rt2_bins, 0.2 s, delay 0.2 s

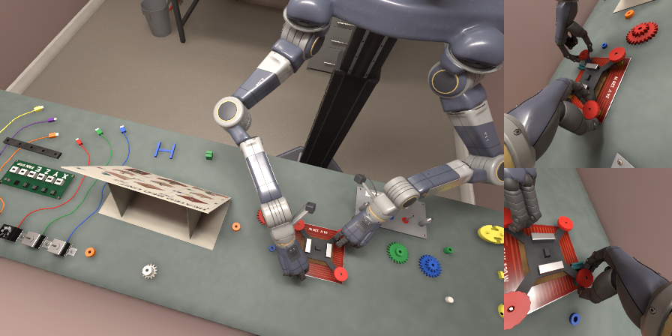R 610 -38 48, 0 0 -100, 65 76 0, 39, tips 15 19 124, 24 73 126, 6 73 125, -10 40 66, -21 39 60. L 472 99 47, 0 0 -100, -86 51 0, 39, tips 15 -19 124, 24 -73 125, 6 -73 126, -10 -40 66, -22 -39 60. Base. Camera 789 -143 921, -45 -12 -88, -32 95 3

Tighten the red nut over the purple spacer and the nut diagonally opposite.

0 128 127 129 128 128 118 199 129 139 125 127 123 127 128 124 127 128 128 125 128 128 126 128 128 128 126 127 116 200 129 117 125 127 133 127 128 132 127 128 128 126 128 128 126 128 128 128
